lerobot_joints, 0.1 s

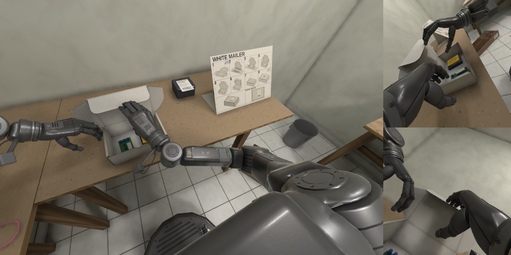R joints 35 28 -62 115 -56 -48 85, 522 -3 949, 87 30 -40, 38 13 92, 81, tips 15 -2 125, 21 95 126, 4 93 125, -13 95 122, -27 93 108. L joints 67 47 -61 86 108 -64 -54, 522 161 892, 5 -19 -98, -16 97 -20, 58, tips 15 -13 125, 21 -82 126, 3 -90 128, -13 -81 122, -28 -84 109. Torso joints 254. Base. Head -27 46. Camera 101 -35 1338, 55 -32 -77, -46 -89 4
{"right_j1.pos": 35.5, "right_j2.pos": 28.1, "right_j3.pos": -62.3, "right_j4.pos": 115.1, "right_j5.pos": -55.8, "right_j6.pos": -47.9, "right_j7.pos": 85.2, "right_grip.pos": 84, "right_thumb_x.pos": 14.8, "right_thumb_y.pos": -1.6, "right_thumb_z.pos": 124.8, "right_index_x.pos": 21.1, "right_index_y.pos": 95.1, "right_index_z.pos": 125.7, "right_middle_x.pos": 3.9, "right_middle_y.pos": 93.2, "right_middle_z.pos": 125.2, "right_ring_x.pos": -12.5, "right_ring_y.pos": 94.8, "right_ring_z.pos": 122.0, "right_little_x.pos": -27.3, "right_little_y.pos": 93.4, "right_little_z.pos": 107.7, "left_j1.pos": 67.2, "left_j2.pos": 47.0, "left_j3.pos": -60.7, "left_j4.pos": 86.4, "left_j5.pos": 107.6, "left_j6.pos": -64.4, "left_j7.pos": -53.8, "left_grip.pos": 60, "left_thumb_x.pos": 15.0, "left_thumb_y.pos": -13.1, "left_thumb_z.pos": 124.6, "left_index_x.pos": 20.9, "left_index_y.pos": -81.6, "left_index_z.pos": 125.5, "left_middle_x.pos": 3.2, "left_middle_y.pos": -89.9, "left_middle_z.pos": 127.6, "left_ring_x.pos": -12.6, "left_ring_y.pos": -81.3, "left_ring_z.pos": 121.7, "left_little_x.pos": -27.8, "left_little_y.pos": -84.1, "left_little_z.pos": 109.3, "t1.pos": 254.0, "forward.pos": 0.0, "left.pos": 0.0, "turn_left.pos": 0.0, "pan.pos": -27.4, "tilt.pos": 46.5}

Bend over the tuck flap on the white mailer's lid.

{"right_j1.pos": 36.2, "right_j2.pos": 42.3, "right_j3.pos": -60.0, "right_j4.pos": 123.6, "right_j5.pos": -43.0, "right_j6.pos": -45.2, "right_j7.pos": 85.0, "right_grip.pos": 89, "right_thumb_x.pos": 14.8, "right_thumb_y.pos": -3.7, "right_thumb_z.pos": 124.8, "right_index_x.pos": 21.1, "right_index_y.pos": 95.6, "right_index_z.pos": 125.6, "right_middle_x.pos": 3.9, "right_middle_y.pos": 97.9, "right_middle_z.pos": 125.2, "right_ring_x.pos": -12.6, "right_ring_y.pos": 97.2, "right_ring_z.pos": 121.9, "right_little_x.pos": -27.6, "right_little_y.pos": 97.5, "right_little_z.pos": 106.1, "left_j1.pos": 61.5, "left_j2.pos": 56.6, "left_j3.pos": -56.7, "left_j4.pos": 95.8, "left_j5.pos": 107.5, "left_j6.pos": -50.5, "left_j7.pos": -45.4, "left_grip.pos": 88, "left_thumb_x.pos": 15.0, "left_thumb_y.pos": 2.5, "left_thumb_z.pos": 124.6, "left_index_x.pos": 20.9, "left_index_y.pos": -96.2, "left_index_z.pos": 125.6, "left_middle_x.pos": 3.7, "left_middle_y.pos": -99.2, "left_middle_z.pos": 125.2, "left_ring_x.pos": -12.6, "left_ring_y.pos": -96.9, "left_ring_z.pos": 121.7, "left_little_x.pos": -27.8, "left_little_y.pos": -96.7, "left_little_z.pos": 106.2, "t1.pos": 255.3, "forward.pos": 0.1, "left.pos": 0.0, "turn_left.pos": 0.0, "pan.pos": -27.4, "tilt.pos": 46.5}
